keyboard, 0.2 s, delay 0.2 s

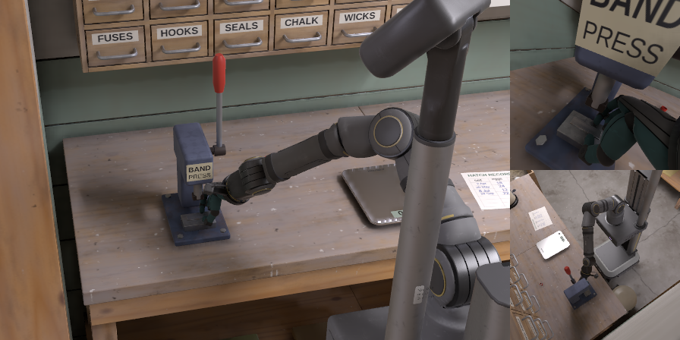R -90 1088 1471, -42 90 -10, -23 0 97, 11, tips 14 21 90, 15 53 91, 5 37 57. Camera 1115, 1 55 84, 100 -2 0

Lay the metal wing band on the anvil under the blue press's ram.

> d20 r9 w6 j1 x1 thumb 0 3 0 index 1 -3 -1 middle 0 0 6
